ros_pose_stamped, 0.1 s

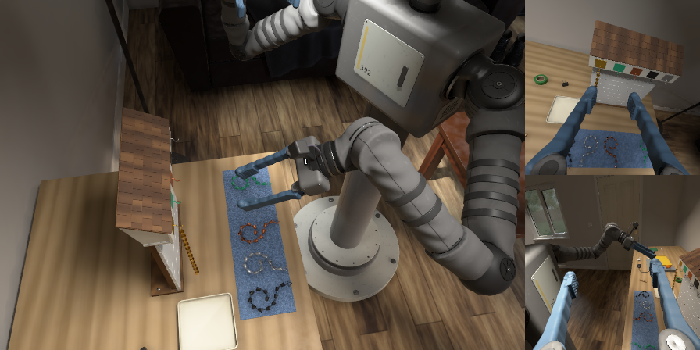R 291 -225 517, 26 96 -7, 96 -26 7, 124. L 583 77 388, 69 -52 -50, -54 -83 12, 54. Camera 818 440 1046, -35 -46 -82, -79 61 0
right_pose: {position: {x: 0.2913, y: -0.2246, z: 0.5166}, orientation: {x: -0.565, y: -0.464, z: -0.556, w: 0.395}}
right_gripper: {position: 0.1240}
left_pose: {position: {x: 0.5826, y: 0.0771, z: 0.3878}, orientation: {x: 0.839, y: -0.217, z: 0.461, w: 0.190}}
left_gripper: {position: 0.0538}

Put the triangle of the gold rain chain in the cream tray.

left_pose: {position: {x: 0.6348, y: 0.0683, z: 0.3436}, orientation: {x: 0.845, y: -0.222, z: 0.462, w: 0.149}}
left_gripper: {position: 0.0458}
